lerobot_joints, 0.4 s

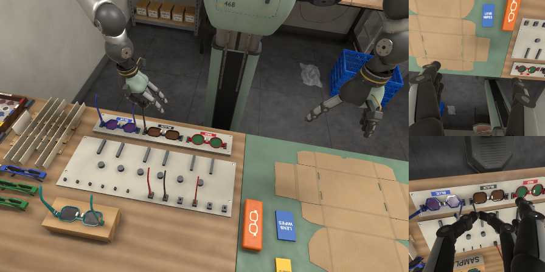R joints 104 69 -115 125 -73 5 56, 385 -302 159, -8 14 -99, 3 99 14, 0, tips 0 -7 144, 23 78 145, 0 8 146, -23 77 145. L joints 137 46 -131 113 -75 27 -121, 486 290 327, 0 0 -100, 0 -100 0, 126, tips 0 76 145, 23 -74 147, 0 -74 147, -23 -74 147. Torso joints 782. Base. Camera 991 -34 815, -61 -4 -79, -16 98 8
{"right_j1.pos": 103.7, "right_j2.pos": 68.9, "right_j3.pos": -115.1, "right_j4.pos": 125.2, "right_j5.pos": -72.9, "right_j6.pos": 5.4, "right_j7.pos": 56.3, "right_grip.pos": 0, "right_thumb_x.pos": 0.0, "right_thumb_y.pos": -6.7, "right_thumb_z.pos": 143.9, "right_index_x.pos": 23.0, "right_index_y.pos": 77.5, "right_index_z.pos": 145.5, "right_middle_x.pos": 0.0, "right_middle_y.pos": 8.0, "right_middle_z.pos": 145.8, "right_ring_x.pos": -23.0, "right_ring_y.pos": 77.2, "right_ring_z.pos": 144.8, "left_j1.pos": 137.3, "left_j2.pos": 46.3, "left_j3.pos": -131.0, "left_j4.pos": 112.9, "left_j5.pos": -74.6, "left_j6.pos": 26.7, "left_j7.pos": -121.3, "left_grip.pos": 100, "left_thumb_x.pos": 0.0, "left_thumb_y.pos": 75.7, "left_thumb_z.pos": 144.9, "left_index_x.pos": 23.0, "left_index_y.pos": -74.0, "left_index_z.pos": 146.6, "left_middle_x.pos": 0.0, "left_middle_y.pos": -74.0, "left_middle_z.pos": 146.6, "left_ring_x.pos": -23.0, "left_ring_y.pos": -74.0, "left_ring_z.pos": 146.6, "t1.pos": 781.9, "forward.pos": 0.0, "left.pos": 0.0, "turn_left.pos": 0.0}

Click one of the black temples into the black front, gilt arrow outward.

{"right_j1.pos": 102.7, "right_j2.pos": 68.9, "right_j3.pos": -115.4, "right_j4.pos": 124.8, "right_j5.pos": -72.0, "right_j6.pos": 4.4, "right_j7.pos": 55.8, "right_grip.pos": 0, "right_thumb_x.pos": 0.0, "right_thumb_y.pos": 17.4, "right_thumb_z.pos": 128.9, "right_index_x.pos": 23.0, "right_index_y.pos": 77.2, "right_index_z.pos": 145.6, "right_middle_x.pos": 0.0, "right_middle_y.pos": -31.9, "right_middle_z.pos": 116.8, "right_ring_x.pos": -23.0, "right_ring_y.pos": 77.3, "right_ring_z.pos": 144.7, "left_j1.pos": 137.3, "left_j2.pos": 46.3, "left_j3.pos": -131.0, "left_j4.pos": 112.9, "left_j5.pos": -74.6, "left_j6.pos": 26.7, "left_j7.pos": -121.3, "left_grip.pos": 100, "left_thumb_x.pos": 0.0, "left_thumb_y.pos": 75.7, "left_thumb_z.pos": 144.9, "left_index_x.pos": 23.0, "left_index_y.pos": -74.0, "left_index_z.pos": 146.6, "left_middle_x.pos": 0.0, "left_middle_y.pos": -74.0, "left_middle_z.pos": 146.6, "left_ring_x.pos": -23.0, "left_ring_y.pos": -74.0, "left_ring_z.pos": 146.6, "t1.pos": 782.0, "forward.pos": 0.0, "left.pos": 0.1, "turn_left.pos": 0.0}
